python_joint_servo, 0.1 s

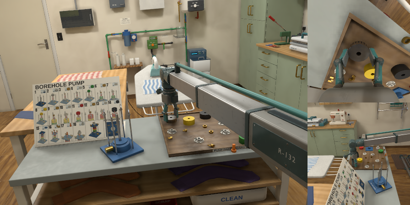R joints -11 88 276 276 0 -88 -20, 1042 201 30, 0 0 -100, 53 -85 0, 57. Torso joints 663. Camera -205 356 581, 94 -5 -35, -9 -99 -8
arm.servo_j([-0.200, 1.536, 0.276, 0.276, 0.000, -1.536, -0.352])
arm.gripper.move(0.057)
torso.move(0.663)

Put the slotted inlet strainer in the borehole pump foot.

arm.servo_j([-0.200, 1.547, 0.276, 0.276, 0.000, -1.547, -0.352])
arm.gripper.move(0.052)
